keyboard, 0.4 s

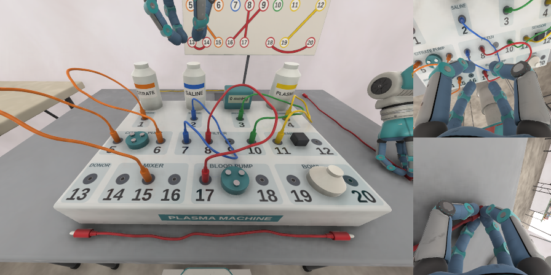R 481 273 191, 2 67 -74, -71 -51 -48, 6, tips 0 -15 120, 6 0 123, 0 4 122, -13 0 120. L -28 18 270, 19 98 -4, 81 -13 58, 30, tips 0 22 123, 22 0 123, 0 -22 123, -22 0 123. Base. Head 0 41. Camera 1052, 0 66 75, 100 0 0

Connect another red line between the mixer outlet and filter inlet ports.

R> r29 x6 thumb 0 -1 1 index 2 0 2 middle 0 2 2 ring -1 0 1
